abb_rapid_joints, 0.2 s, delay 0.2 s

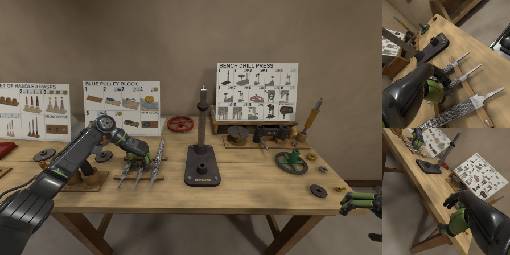R joints -20 38 67 127 94 -98 -29, 270 -420 116, 22 12 -97, 84 48 25, 48, tips 15 16 124, 24 78 125, 6 79 125, -10 41 65, -21 39 60. L joints 59 34 -43 67 90 -91 -68, 540 202 24, -1 0 -100, 3 100 0, 13, tips 15 -32 124, 23 -61 125, 7 -60 125, -10 -40 63, -21 -39 57. Torso joints 330. Base. Camera 109 -2 516, 82 -1 -57, -2 -100 0
T_ROB_R: MoveAbsJ [-19.9,38.4,67.0,127.3,93.7,-98.2,-28.7], vmax, fine, tool0;
T_ROB_R: g_MoveTo 47.7;
T_ROB_R: Set_thumb [15.2,15.8,124.2];
T_ROB_R: Set_index [23.6,78.4,125.3];
T_ROB_R: Set_middle [6.2,78.6,125.4];
T_ROB_R: Set_ring [-9.7,40.7,65.4];
T_ROB_R: Set_little [-21.5,39.2,59.8];
T_ROB_L: MoveAbsJ [59.1,33.6,-43.0,67.5,90.0,-91.2,-68.1], vmax, fine, tool0;
T_ROB_L: g_MoveTo 13.3;
T_ROB_L: Set_thumb [15.4,-32.0,124.2];
T_ROB_L: Set_index [23.1,-60.7,125.1];
T_ROB_L: Set_middle [6.9,-59.9,125.4];
T_ROB_L: Set_ring [-9.9,-40.2,62.7];
T_ROB_L: Set_little [-20.8,-39.0,56.7];
Set_torso [329.7];
Set_base [0.0,0.0,0.0];

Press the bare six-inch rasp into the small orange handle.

T_ROB_R: g_MoveTo 47.9;
T_ROB_R: Set_thumb [15.3,15.6,124.2];
T_ROB_R: Set_ring [-9.8,40.8,65.2];
T_ROB_R: Set_little [-20.8,39.0,59.3];
T_ROB_L: MoveAbsJ [62.6,36.9,-39.9,73.9,90.6,-93.0,-65.5], vmax, fine, tool0;
T_ROB_L: g_MoveTo 0.0;
T_ROB_L: Set_thumb [16.3,-46.5,119.4];
T_ROB_L: Set_index [22.2,-54.7,123.3];
T_ROB_L: Set_middle [6.3,-51.9,122.2];
T_ROB_L: Set_ring [-9.8,-40.2,58.7];
T_ROB_L: Set_little [-20.6,-39.0,53.7];
Set_base [0.0,0.1,0.0];
